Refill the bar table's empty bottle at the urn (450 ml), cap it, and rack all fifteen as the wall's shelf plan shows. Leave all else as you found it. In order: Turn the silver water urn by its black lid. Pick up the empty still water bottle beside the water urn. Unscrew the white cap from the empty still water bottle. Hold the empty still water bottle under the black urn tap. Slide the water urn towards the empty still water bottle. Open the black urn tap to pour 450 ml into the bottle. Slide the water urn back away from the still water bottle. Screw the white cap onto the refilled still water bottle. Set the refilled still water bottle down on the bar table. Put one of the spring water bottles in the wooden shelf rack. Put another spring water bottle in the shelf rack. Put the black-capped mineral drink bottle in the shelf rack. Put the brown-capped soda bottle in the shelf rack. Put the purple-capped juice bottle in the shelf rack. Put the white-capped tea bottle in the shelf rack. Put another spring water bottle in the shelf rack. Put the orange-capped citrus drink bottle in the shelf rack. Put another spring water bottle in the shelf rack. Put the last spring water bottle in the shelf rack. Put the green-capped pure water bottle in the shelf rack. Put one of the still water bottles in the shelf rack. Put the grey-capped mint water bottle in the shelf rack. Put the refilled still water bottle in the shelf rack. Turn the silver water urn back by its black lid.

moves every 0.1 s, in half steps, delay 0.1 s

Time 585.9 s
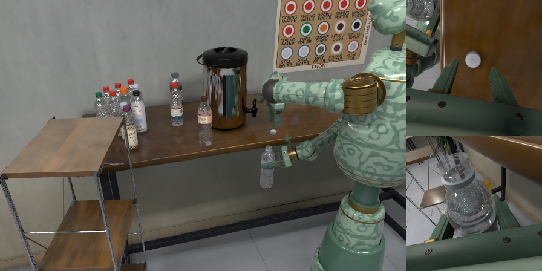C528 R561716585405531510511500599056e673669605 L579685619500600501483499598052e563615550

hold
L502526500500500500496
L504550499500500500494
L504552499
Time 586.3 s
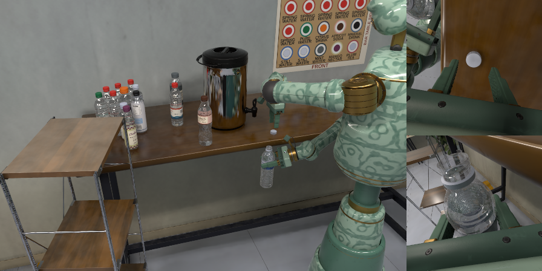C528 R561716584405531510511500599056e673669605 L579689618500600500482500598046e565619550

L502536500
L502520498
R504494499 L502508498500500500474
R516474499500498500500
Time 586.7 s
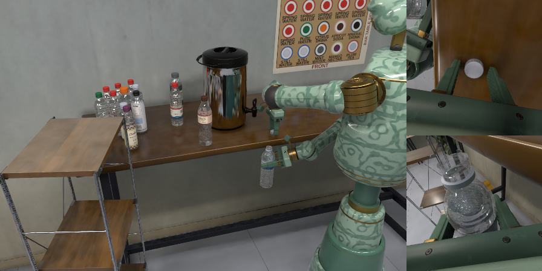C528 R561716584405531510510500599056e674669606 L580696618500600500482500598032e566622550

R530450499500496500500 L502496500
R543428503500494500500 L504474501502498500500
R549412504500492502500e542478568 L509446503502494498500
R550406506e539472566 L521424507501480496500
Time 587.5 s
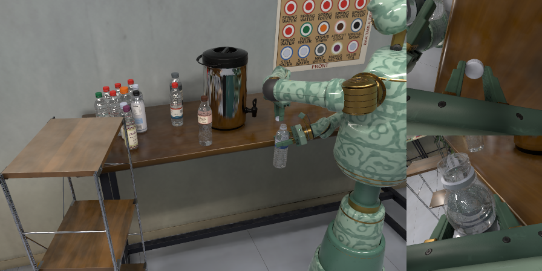C528 R578684588405531506507500600056e688661628 L588674622505600503456499590029e564611552

R535402531500510502500 L548408508498448500500
R534412537500512502500 L549408504496448503500
R536426547500512500500 L551408500494446503500
R537446553500512500500 L552412493494448503500
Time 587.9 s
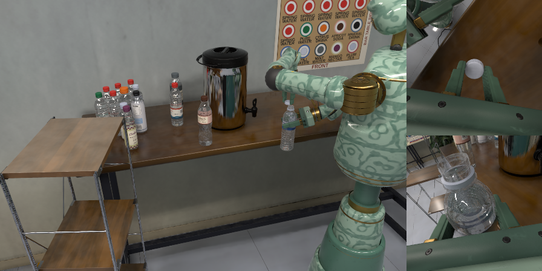C528 R585665595406531513514500599056e693657634 L598654624503600504425500566029e568600556

R538462557500514500500 L549418492494454503500
R539478563500514502500 L541432491494464503500
R540490568500516502500 L531448491494472503500
R541498574500516500500 L517472495
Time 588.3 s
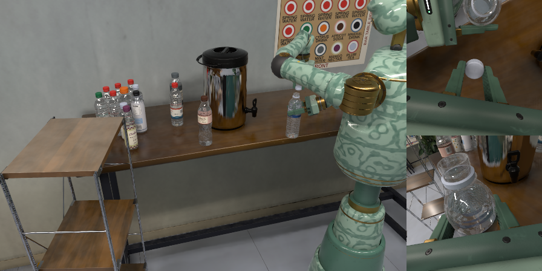C528 R593659607407531522523500597056e703652639 L608638622500600501408500540029e574591559

R541500574500516500500
R535504563500514500500 L500500498500500500500
R526506548500510500500
R516514526500506500500
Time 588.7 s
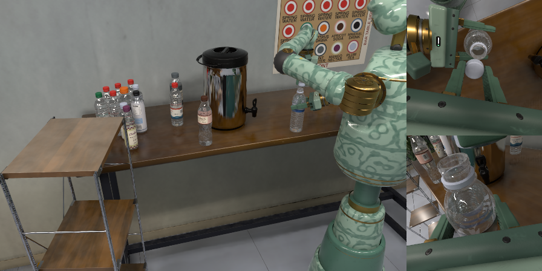C528 R601659622410531531533500594056e713648642 L609636622500600500407500536029e574590559

R508520509
R502514500
hold
hold
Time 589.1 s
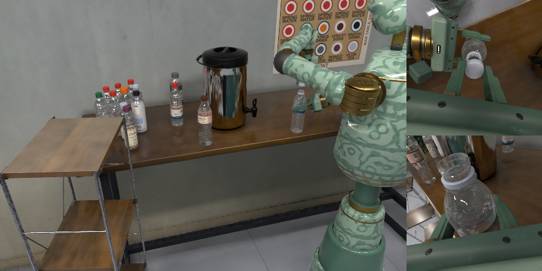C528 R602663624411531533535500594056e715648641 L609636622500600500407500536029e574590559

hold
hold
hold
L500498498
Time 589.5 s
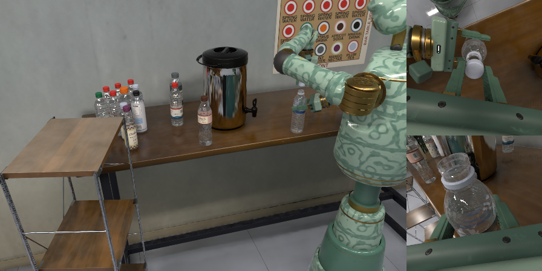C528 R602663624411531533535500594056e715648641 L609636622500600500407500536029e574590559

hold
hold
hold
L502516498
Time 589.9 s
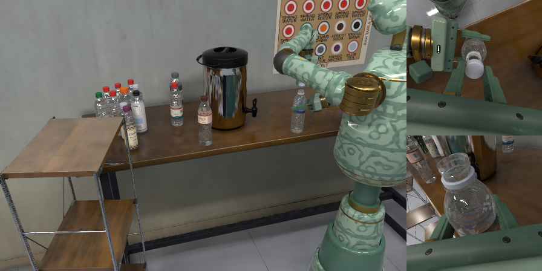C528 R602663624411531533535500594056e715648641 L609636622500600500407500536029e574590559

L502530498
L502530498
L502522498
L502520498
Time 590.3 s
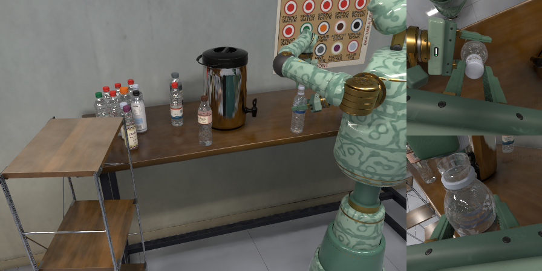C528 R602663624411531533535500594056e715648641 L609641622500600500407500536029e574594559

R502496498 L500518500500504500500
L500510500500526500500
L500506498500554500500
L500506498500582500500
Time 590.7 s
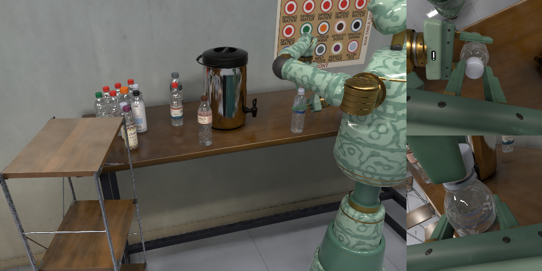C528 R602663624411531533535500594056e715648641 L609643622500600500412500548029e573594559

L500504498500604500500
L500504498500612500500
L500504498500614500500
L500504500500614500500
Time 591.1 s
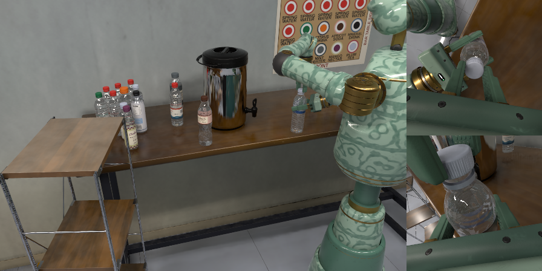C528 R602663624411531533535500594056e715648641 L609643622500600500458500591029e573591559

L500504500500614500500
L500504500500614500500e502494500
L500504498502614500500
L500504498502614498500
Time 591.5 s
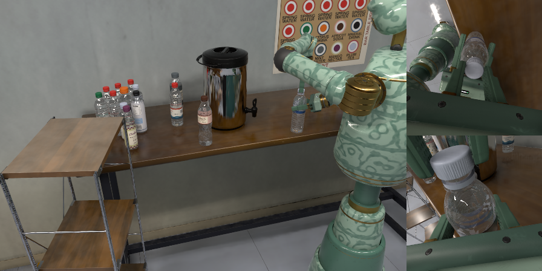C528 R602663624411531533535501594056e715648641 L609643622500600500549500587029e574588559

L500504500500614498500
L500504500500614498500
L502504500500614498500
L502502500500614498500
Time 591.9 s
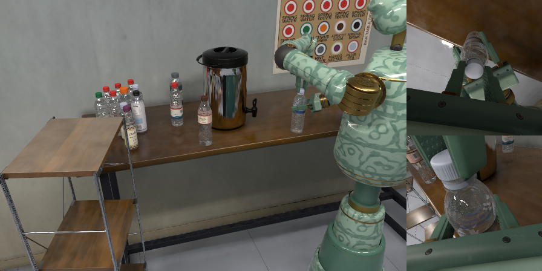C528 R602663624411531533535501594056e715648641 L609644622500600500597500523029e575584559

L502502500500614498500
L502502498500614498500
L502502498500616498500
L502502498500616498500
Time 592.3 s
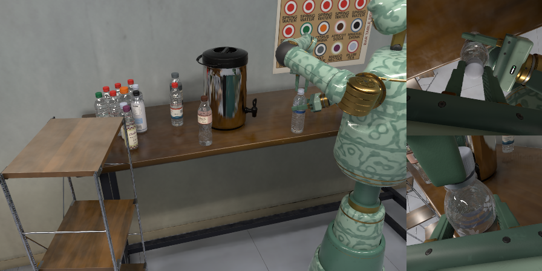C528 R602663624411531533535501594056e715648641 L609644622500600500582500443029e575582558

L502502500500614498500
L502502498500614498500
L502502498500610498500
L502506498498584500500
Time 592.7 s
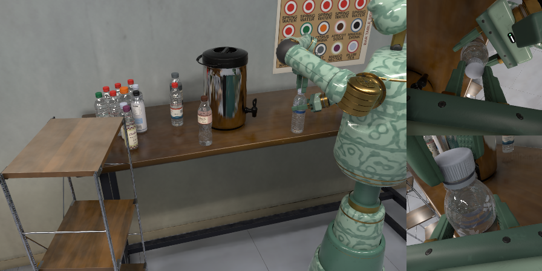C528 R602663624411531533535501594056e715648641 L609644622500600501513501401029e576580558

L502510498498558500500
L500512498500544500500
L500516498498542500500
L500516500498544500500e501512504
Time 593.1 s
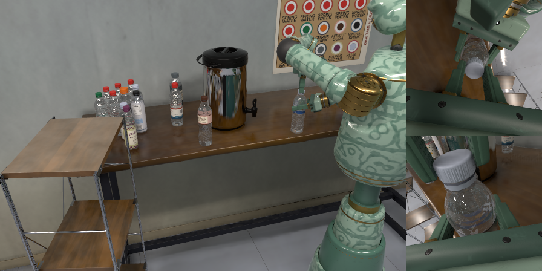C528 R602662624411531533535500594055e715648641 L609644622500600501472501404029e576580558

L502518500498544500500e498514502
L502518500498544500500
L502518498496544501500
L502516498496544501500
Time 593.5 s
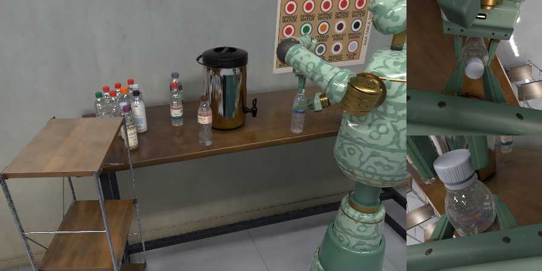C528 R603662624411531534536500593056e715648641 L609644622500600501446501416029e576580558

L502516498498546500500
R498500500500498500500 L502516498498546498500
R498500498500498500508 L500514498498542498500
R498502500 L500514500498530500500
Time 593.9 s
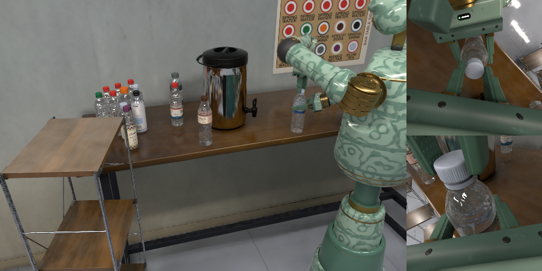C528 R603662624411530534536500593057e715648641 L609644622500600501426501432029e576580558

R498500500
hold
hold
hold
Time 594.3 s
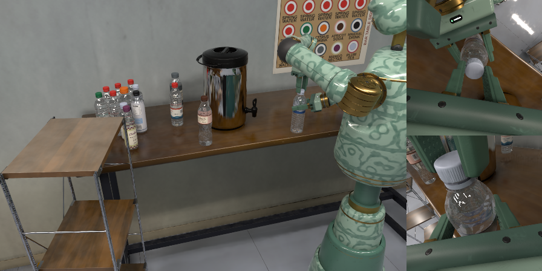C528 R603662624411530534536500593056e715648641 L609644622500600500419500442029e576579558

hold
R500498500500498498490 L502506500
R502498498500498498520 L502500498500502500521
L502498498
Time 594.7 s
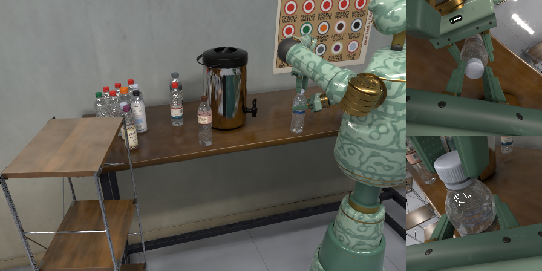C528 R603662624411531534535500594053e715648641 L609644622500600500419500442029e576579558

hold
hold
L500494500
L500480500
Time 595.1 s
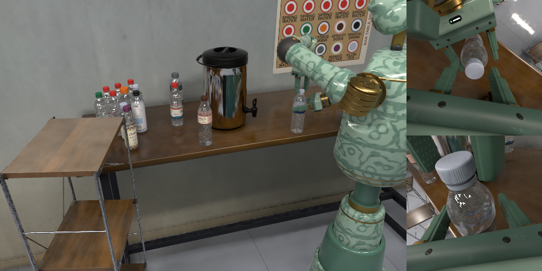C528 R603662624411531533535500594076e715648641 L609644621500600500418500442050e576579558

L499464496498498498500
L489454469493494493500
L476454439488490488500
L463464411481484481500
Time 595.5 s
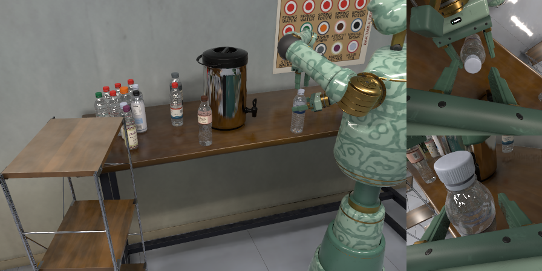C528 R603662624411531533535500594076e715648641 L608636617503600497420501440050e572574553

R498494498500498502500 L456476392474478476500
R489474498501488504500 L452484382471476474500
R483450497501474508500 L454484382474478476500
R481422495502460510500 L454484382478478479500
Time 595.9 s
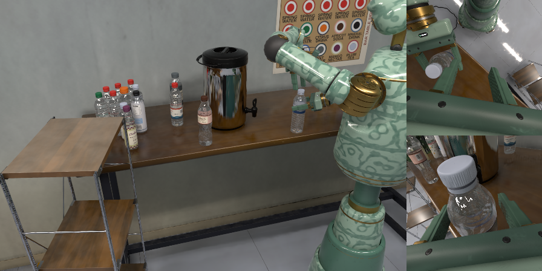C528 R601658623408529528529500596076e716643644 L599631595522596483430503428050e556575536

R483404493501454508500 L452486384481478485500
R491398493502454500500 L450488385487478494500
R499402494501458494500 L450490385492478501500
R503418495501468492500 L450494385498476511500
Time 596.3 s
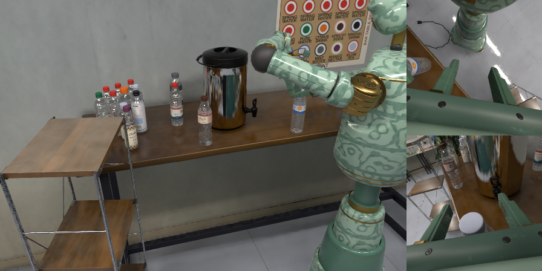C528 R599642622403526501501500600076e717627652 L590629574533592478441501419050e546576519

R504440497499476492500 L448494385503478518500
R502466498 L447496385508478525500
R500486500 L447498389513478530500
L450498395514480534500
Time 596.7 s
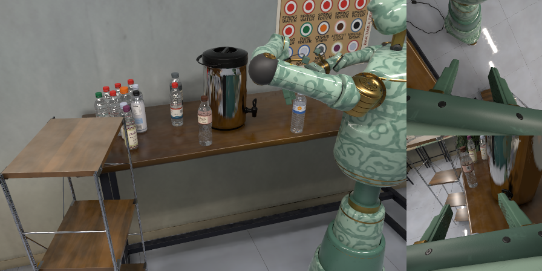C528 R599629621406531484484500599076e718609656 L578628547523597488458499409050e543577481

L453496402513482532500
R502500500 L461498421510486527500
L472498444507490519500
L485500470502494510500
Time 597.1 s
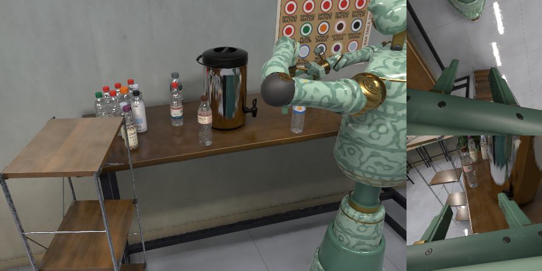C528 R599629621406531484484500599076e718609656 L570627530505600499468501405050e548583462

L494500491499498504500
hold
hold
hold
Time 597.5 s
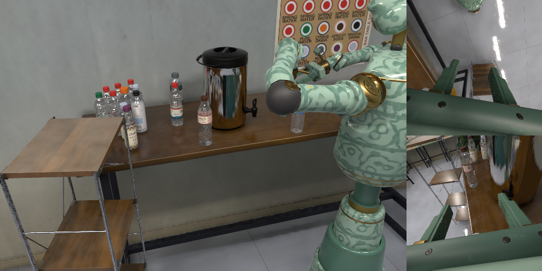C528 R599629622406531484484500599076e718609656 L568627526500600500471500404050e549585458

R502490498e500484500 L502490498e498498502
R500474500e500464500 L500476500e495492505
R500458500e500448500 L500460500e493482505
R500448500e500440500 L502450500e495472505
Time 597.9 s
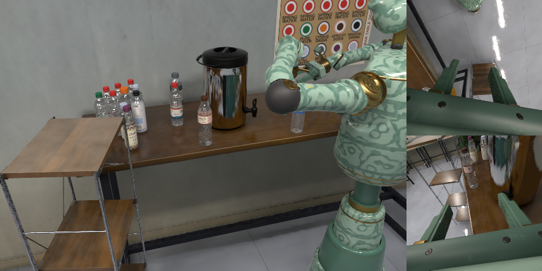C528 R599625622406531484484500599076e718603656 L568624526500600500471500404050e548583459

R502448500e500442500 L502448500e495470507
R502456500e500450500 L502456500e495472507
R500460500e500454500 L500460500e496472503
R500462500e500456500 L500462500e496472503
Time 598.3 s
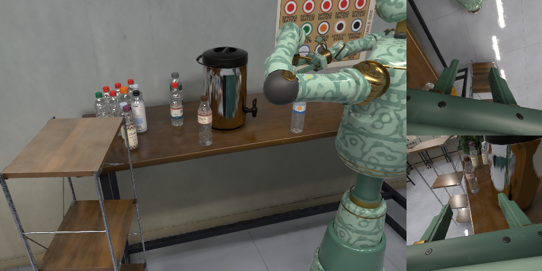C528 R599615621406531484484500599076e718591656 L568613526500600500471500404050e548576460

R500460500e500454500 L500460500e496472503
R500462500e500454500 L500464500e496474503
R500474500e498462500 L502474500e496478501
Re500480500
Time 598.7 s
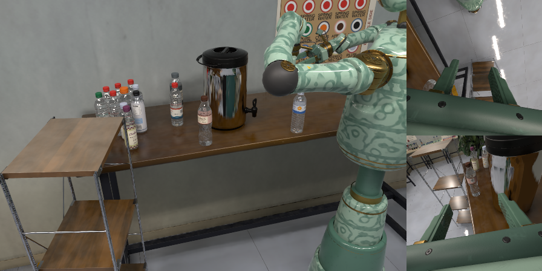C528 R599607622406531484484500599076e718582656 L568605526500600500471500404050e547571461

hold
hold
hold
hold
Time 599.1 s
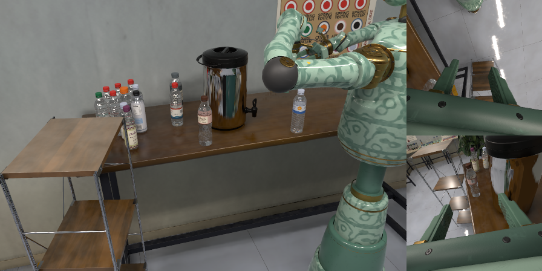C528 R599607622406531484484500599076e718582656 L568605526500600500471499404050e547570460

R509500527502510502497
R516504560502522502500
R526508593503532504494
R535510612505538505493
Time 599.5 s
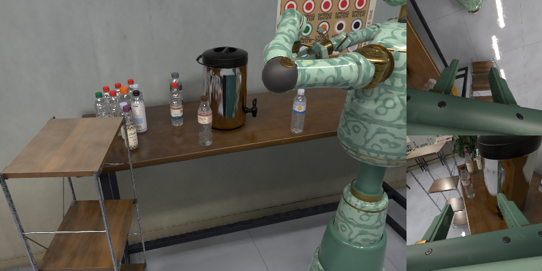C528 R601607628405530492491499600073e721583655 L568605526500600500471500404050e547570461

R548510616505542507500
R559510614506546511497
R571510610507546515500
R578510607507544515497
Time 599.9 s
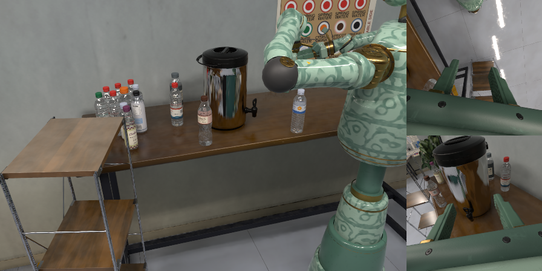C528 R612610655406524525525497597063e736588649 L568605526500600500471500404050e547570460

R584512602507542515500
R587514599506538513500
R588516593506532511500
R592520588504528510497
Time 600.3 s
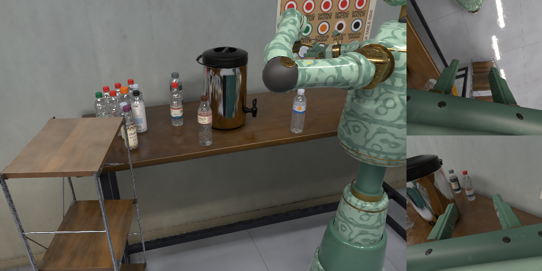C528 R627612674414514549549497587060e745587645 L568605526500600500471500404050e547570460

R595522582501522506500
R598524579500518502500
R600526577500514500500
R598528575498512500500
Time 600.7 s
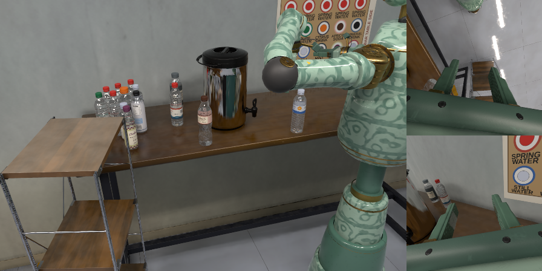C528 R647617692423510563563498577057e753582640 L568605526500600500471500404050e547570460

R597526573498512500500
R599526573500512500496
R599528573498512500500
R599526573498512500497
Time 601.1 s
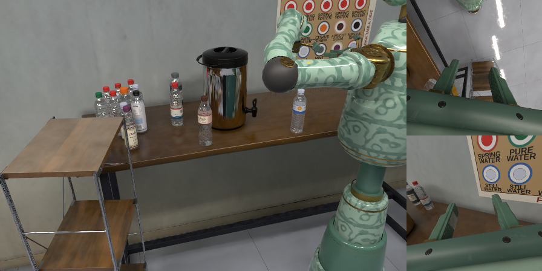C528 R670623710429510570570498571053e757577636 L568605526500600500471500404050e547570460

R595524569498512500500
R586522565500512500500
R567518552500510500500
R549512537
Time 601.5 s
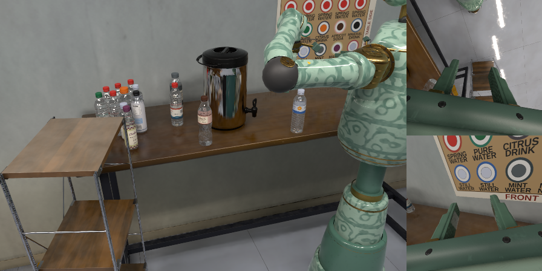C528 R689629725435511575576499565052e756578636 L568605526500600500471500404050e547570460

R525506518498504500500
R509502505
hold
hold
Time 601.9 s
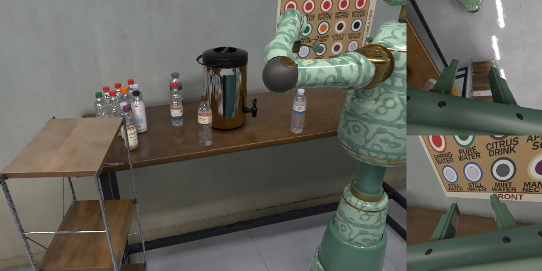C528 R694630729437511577577500564052e756579637 L568605526500600500471500404050e547570460

hold
hold
R498500502
hold
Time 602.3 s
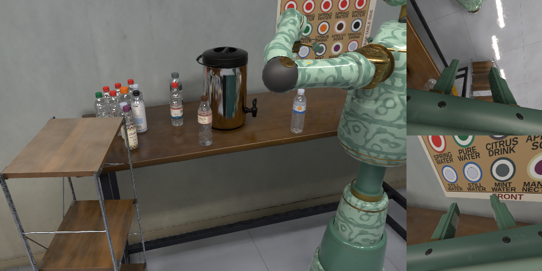C528 R694630729437511577577500564052e756579637 L568605526500600500471500404050e547570461

hold
hold
B501500502
B504501506
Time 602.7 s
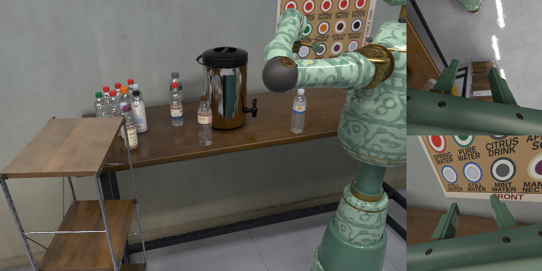C528 R694630729437511577577500564052e756579637 L568605526500600500471500404050e547570461

B507503511
B511505517
B516507523
B520508529
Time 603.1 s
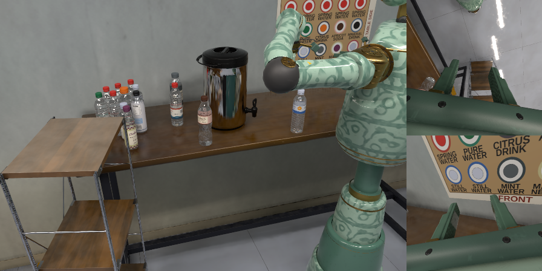C528 R685630731434511575575500566052e750579641 L566605524500600500474499403050e546570458

B523510534
L498500500 B525511538
B527513542
B530514545
